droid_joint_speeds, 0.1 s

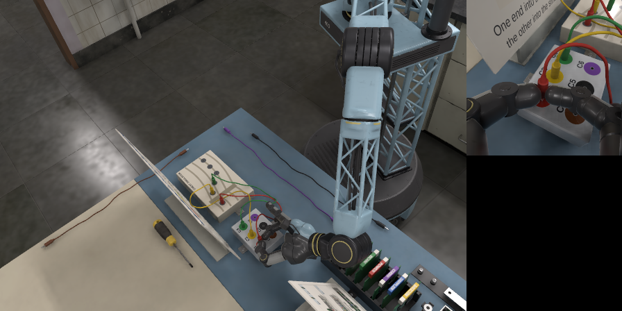R joints -56 73 2 66 116 -77 51, 678 518 66, 62 -63 -48, -72 -70 -2, 3, tips 0 -16 159, 30 103 174, 0 11 161, -30 95 176. Torso joints 578. Base. Camera 817 1086 1157, -12 -63 -77, -93 34 -13

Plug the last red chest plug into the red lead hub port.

[0.00, 0.00, 0.00, 0.00, 0.00, 0.00, 0.00, 1.00, 0.000, -0.030, 0.011, 0.000, 0.050, -0.030, 0.000, 0.038, 0.030, 0.000, 0.049, -0.019, 0.000, 0.000, 0.000, 0.00]
